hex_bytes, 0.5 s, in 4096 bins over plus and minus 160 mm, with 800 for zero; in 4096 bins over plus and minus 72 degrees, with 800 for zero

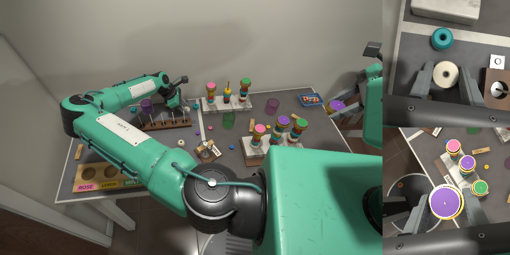R 366 449 377, -48 87 14, 28 0 96, 46. L -58 772 670, 50 87 3, 6 0 -100, 36. Base. Camera 788, -4 81 59, 100 4 0

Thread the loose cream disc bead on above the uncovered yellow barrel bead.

800800800800800800B429177FA6858048037F1C72800800800
